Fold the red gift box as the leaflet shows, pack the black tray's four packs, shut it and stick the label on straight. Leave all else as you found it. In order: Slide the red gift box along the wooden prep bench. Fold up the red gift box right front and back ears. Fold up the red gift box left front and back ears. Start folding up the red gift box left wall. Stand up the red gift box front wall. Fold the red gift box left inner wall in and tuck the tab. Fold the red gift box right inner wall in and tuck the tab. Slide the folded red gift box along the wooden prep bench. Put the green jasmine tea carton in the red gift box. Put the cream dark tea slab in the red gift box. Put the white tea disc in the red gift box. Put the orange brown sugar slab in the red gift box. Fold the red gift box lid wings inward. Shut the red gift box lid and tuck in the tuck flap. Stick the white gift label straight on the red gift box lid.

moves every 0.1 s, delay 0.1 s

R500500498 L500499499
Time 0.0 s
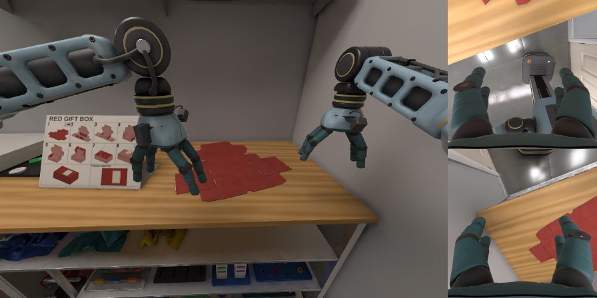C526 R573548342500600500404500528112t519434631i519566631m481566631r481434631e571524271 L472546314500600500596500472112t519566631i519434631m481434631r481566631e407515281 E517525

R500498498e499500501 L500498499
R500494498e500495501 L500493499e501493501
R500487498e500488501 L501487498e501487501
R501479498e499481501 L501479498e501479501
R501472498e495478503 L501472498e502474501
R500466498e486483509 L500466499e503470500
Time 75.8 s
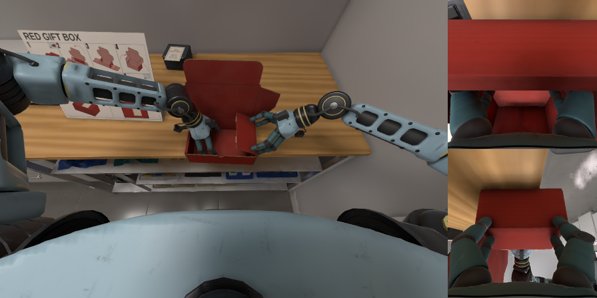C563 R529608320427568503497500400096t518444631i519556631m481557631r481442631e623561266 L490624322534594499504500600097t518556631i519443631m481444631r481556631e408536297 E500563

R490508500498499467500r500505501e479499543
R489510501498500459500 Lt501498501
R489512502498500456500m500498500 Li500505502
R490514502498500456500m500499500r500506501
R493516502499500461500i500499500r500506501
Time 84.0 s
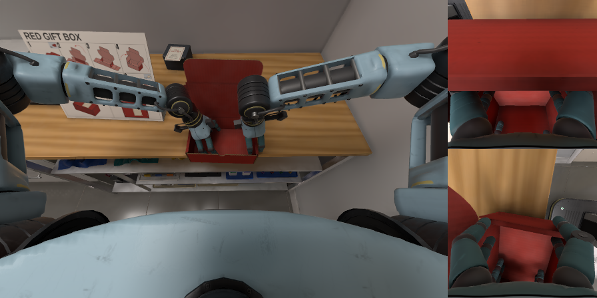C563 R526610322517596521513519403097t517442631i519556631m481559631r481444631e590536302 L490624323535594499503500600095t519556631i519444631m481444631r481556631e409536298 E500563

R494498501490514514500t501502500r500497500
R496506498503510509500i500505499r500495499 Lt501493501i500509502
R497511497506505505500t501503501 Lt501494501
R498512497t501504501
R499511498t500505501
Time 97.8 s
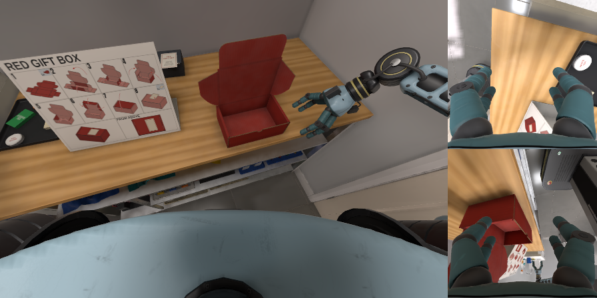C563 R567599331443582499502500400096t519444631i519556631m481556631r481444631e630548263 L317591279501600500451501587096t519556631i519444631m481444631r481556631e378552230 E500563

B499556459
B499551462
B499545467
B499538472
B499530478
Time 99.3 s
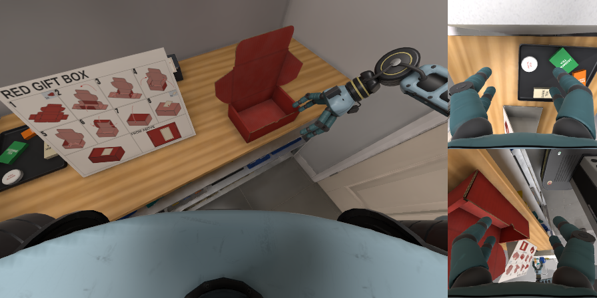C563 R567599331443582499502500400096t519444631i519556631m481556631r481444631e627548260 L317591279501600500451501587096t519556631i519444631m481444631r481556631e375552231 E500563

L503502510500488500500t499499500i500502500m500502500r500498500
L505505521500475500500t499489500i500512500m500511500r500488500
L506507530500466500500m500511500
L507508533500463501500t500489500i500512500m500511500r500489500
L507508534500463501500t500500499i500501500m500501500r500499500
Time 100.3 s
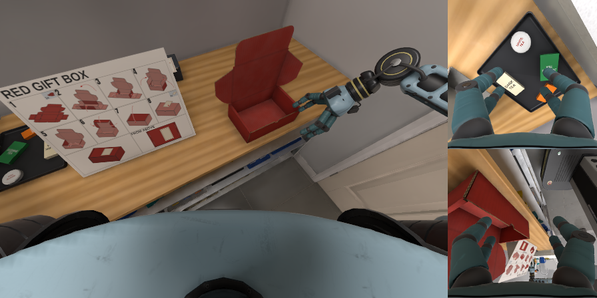C563 R567599331443582499502500400096t519444631i519556631m481556631r481444631e627548260 L321597300501600500403501525061t518539631i519462631m481461632r481539631e375546245 E500563

L504502513501485500500m500498500r500502500
L502500505501493501500
L501499501i500497500
hold
L501499499500500500500
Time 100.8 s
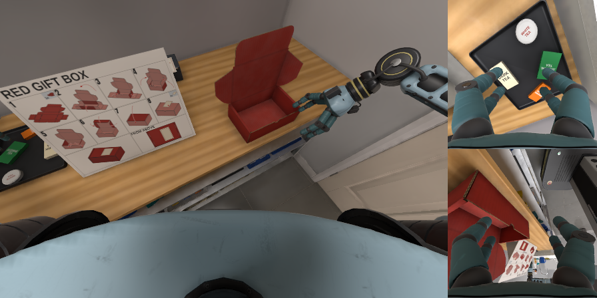C563 R567599330443582499502500400096t519444631i519556631m481556631r481444631e627548260 L322598305500600500400500507061t518539631i519461631m481462631r481539631e375545250 E500563

hold
B498504498
B493514492
B487528483
B481540476
B478547473
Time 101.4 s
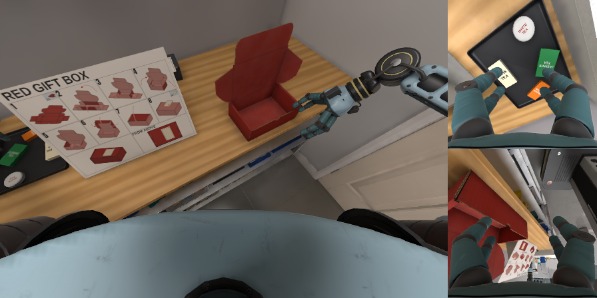C563 R567600330442582499502499400096t519444631i519556631m481556631r481444631e625548259 L321597305499600500400499507061t518539631i519461631m481461631r481539631e373545249 E500563

B478547473
B482541476
B487530482
L505497502 B493515491
hold
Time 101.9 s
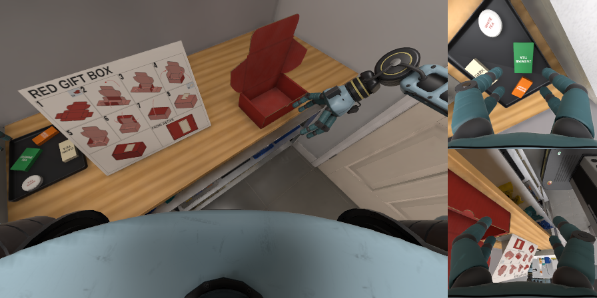C563 R568599331443582499502500400096t519444631i519556631m481556631r481444631e628548261 L322599306501600500400501507061t518539631i519461631m481461631r481539631e377545252 E500563

hold
hold
hold
hold
hold
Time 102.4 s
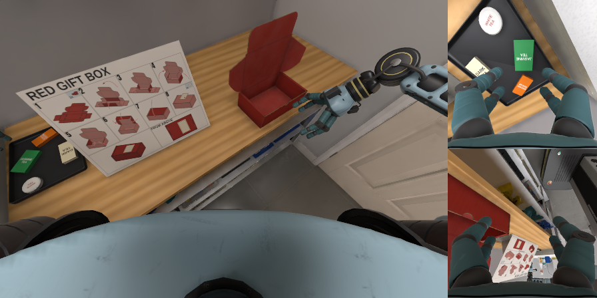C563 R567599330443582499502500400096t519444631i519556631m481556631r481444631e626548260 L321598305500600500400500507061t518539631i519461631m481461631r481539631e375545250 E500563

hold
hold
hold
hold
hold
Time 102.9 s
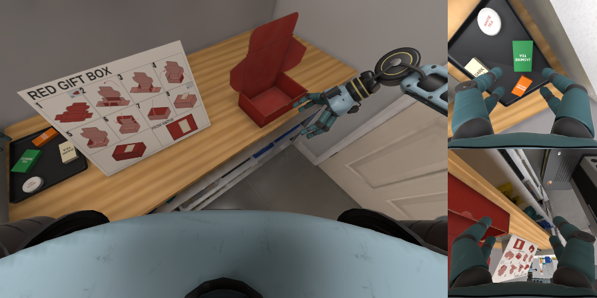C563 R567599331443582499502500400096t519444631i519556631m481556631r481444631e627548260 L322598305500600500400500507061t518539631i519461631m481461631r481539631e375545251 E500563

L501517498
L501534498
L501540497
L500534497
L500520498
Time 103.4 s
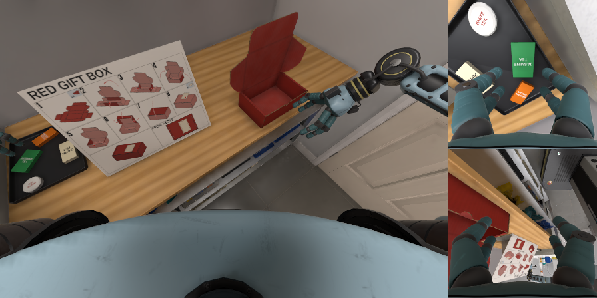C563 R567599330443582499502500400096t519444631i519556631m481556631r481444631e627548260 L322608305500600499400500507061t518539631i519461631m481461631r481539631e375547250 E500563

L501509498
hold
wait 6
L501498499
hold
hold
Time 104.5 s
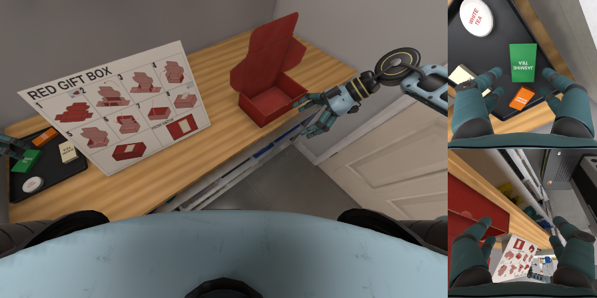C563 R567599330443582499502500400096t519444631i519556631m481556631r481444631e627548260 L322612305500600500400500507061t518539631i519461631m481461631r481539631e375548250 E500563

hold
L501515500
L501529501
L500536500
L500531500
L500519499
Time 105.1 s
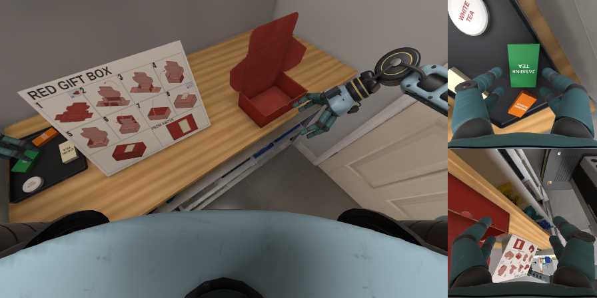C563 R567599331443582499502500400096t519444631i519556631m481556631r481444631e627548260 L322619305500600500400500507061t518539631i519461631m481461631r481539631e376549253 E500563

hold
hold
L501500499
hold
hold
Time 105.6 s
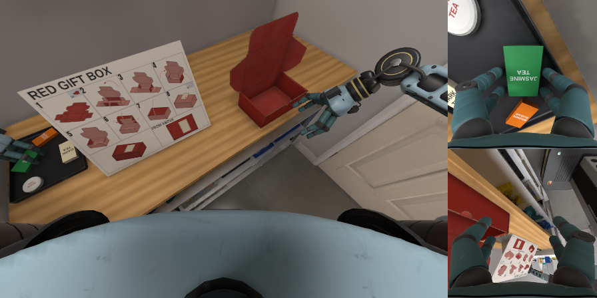C563 R567599330443582499502500400096t519444631i519556631m481556631r481444631e627548260 L322624305500600500400500507061t518539631i519461631m481461631r481539631e376551254 E500563

Lt500495500i500505500m500505500r500495500
hold
Lt500495500i500505500
Lt500495500i500505500m500505500r500495500
Lt500495500i500505500m500505500r500495500
Lt500499500i500501500m500505500r500495500
Lt500497499i500506499m500505499r500495499
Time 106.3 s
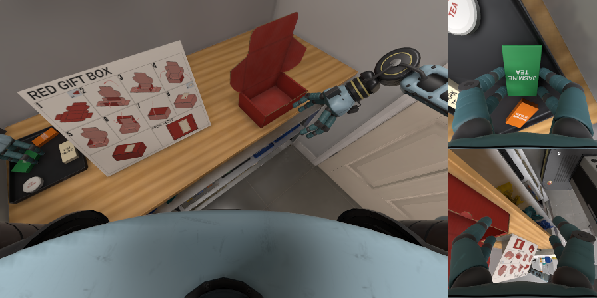C563 R567599330443582499502500400096t519444631i519556631m481556631r481444631e627548260 L322624305500600500400500507050t518532631i519467631m481467631r481533631e376551254 E500563

Lt500494498i500510498m500508498r500492498
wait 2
L501495499t500495500r500493499
L501489499
L501476499
L501462499
L501460499
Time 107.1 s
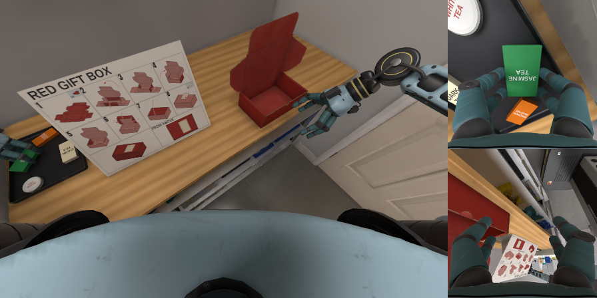C563 R567599330443582499502500400096t519444631i519556631m481556631r481444631e627548260 L322621305500600500400500507048t518532631i519467631m481468631r481532631e376550253 E500563

L501472499
hold
hold
hold
hold
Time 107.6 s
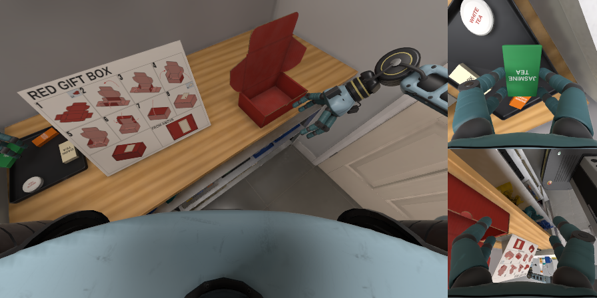C563 R567599331443582499502500400096t519444631i519556631m481556631r481444631e627548260 L322611305500600500400500507048t518532631i519467631m481468631r481532631e375548251 E500563

L522495487500504499500
L543491475500508500500
L560487465500511500500e499514423
L566484461501512500500
L569485460500512499500
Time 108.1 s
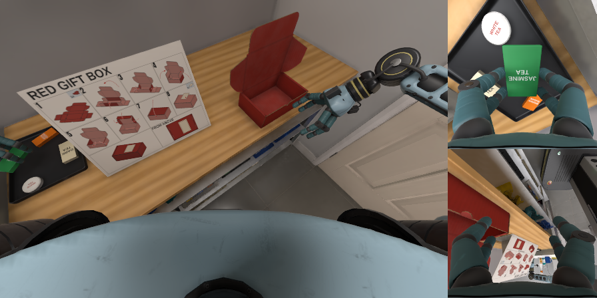C563 R567599330443582499502500400096t519444631i519556631m481556631r481444631e627548260 L332609299500600500401500514048t518532631i519467631m481468631r481532631e374550235 E500563

L569485461500513499500
L569486461499513499500e518513447
L570486461499513499500e520513453
L572486467499513498500e519512461
L574487476499514498500e514501472
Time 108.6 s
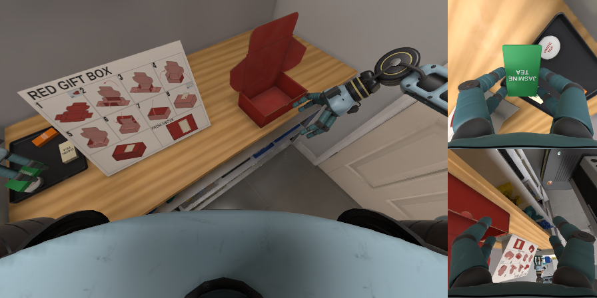C563 R567599331443582499502500400096t519444631i519556631m481556631r481444631e627548260 L360603284499600500405499531048t518532631i519467631m481468631r481532631e381556210 E500563

L575490494499514498500e503491492
L575494510499513498500e492488512
L575495521499513498500e484490531
L574496526500513499500e480490544
L574496528500513499500e479489557
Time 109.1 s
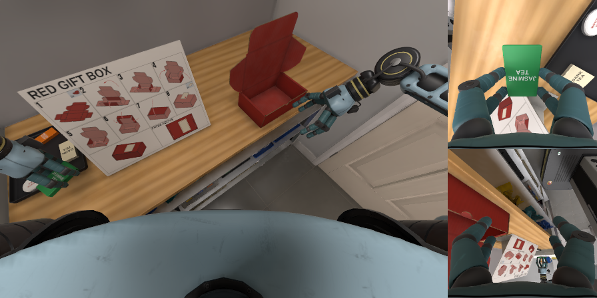C563 R567599331443582499502500400096t519444631i519556631m481556631r481444631e626548261 L391599283499600500413499548048t518532631i519467631m481468631r481532631e381554208 E500563

L575496528500512499500e481487569
L575496529500511498500
L574497529500510498500
L574498530500510498500
L574499531500509499500
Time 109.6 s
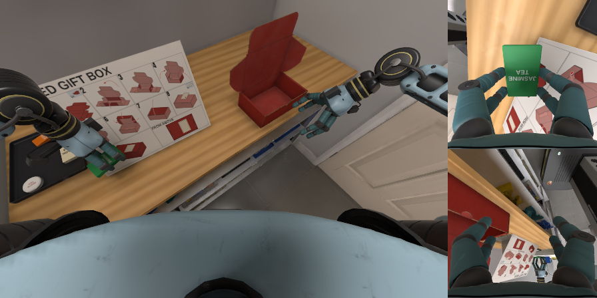C563 R567599331443582499502500400096t519444631i519556631m481556631r481444631e626548260 L421598296499600500422499562048t518532631i519467631m481468631r481532631e374548236 E500563

L574499532500508499500e525484591
L574499532500507499500e536485587
L573499532501507499500e544485579
L573499532501508499500e552487572
L573499532501508498500
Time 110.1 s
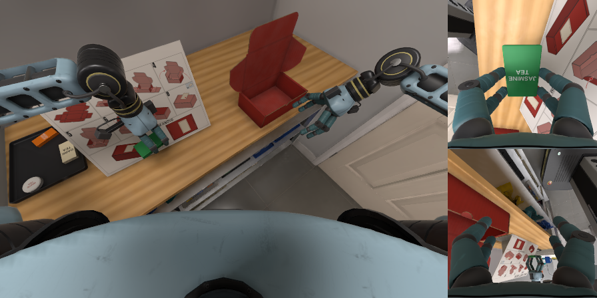C563 R567599330443582499502500400096t519444631i519556631m481556631r481444631e626548260 L451597310499600499429500571048t518532631i519467631m481468631r481532631e384542274 E500563

L573498532501508498500
L573498532501507498500
L572499531501507499500
L563499527501506499500
L550499521501505499500
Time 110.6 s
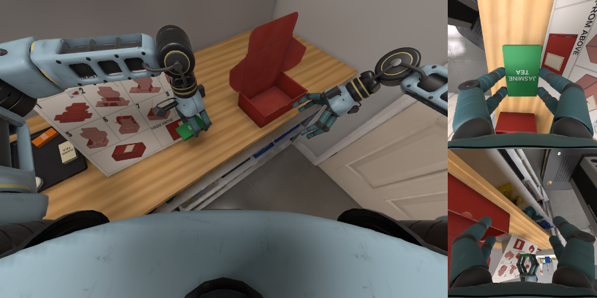C563 R567599330443582499502500400096t519444631i519556631m481556631r481444631e626548259 L480597324499600499437500578048t518532631i519467631m481468631r481532631e409539297 E500563

L531499512
L515500505501502499500
L505500501
hold
hold
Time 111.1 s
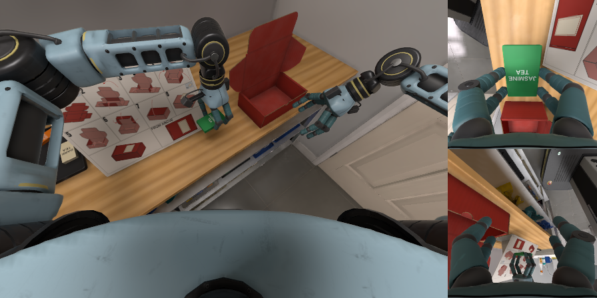C563 R567599330443582499502500400096t519444631i519556631m481556631r481444631e626548259 L493597330500600500441500581048t518532631i519467631m481468631r481532631e422539303 E500563

hold
hold
hold
L497500499
hold
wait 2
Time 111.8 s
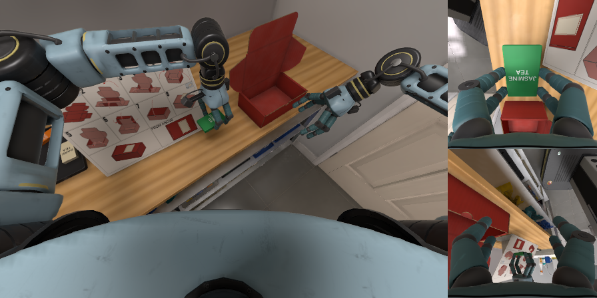C563 R567599330443582499502500400096t519444631i519556631m481556631r481444631e626548259 L493597330500600500441500581048t518532631i519467631m481468631r481532631e422539303 E500563

hold
B504494500
B510482500
B518468500
B523458500
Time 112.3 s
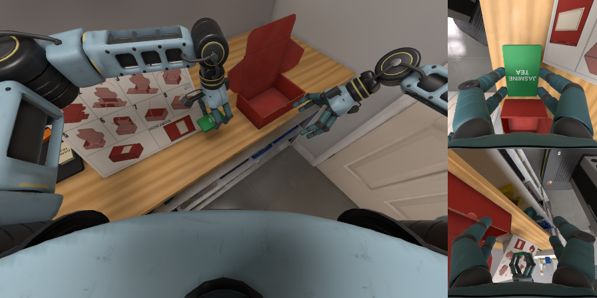C563 R568599331443582499502500400096t519444631i519556631m481556631r481444631e628548261 L494597331501600500441500581048t518532631i519467631m481468631r481532631e424540304 E500563

B527452499
B528451499
B526454500
B522461500
B516472500
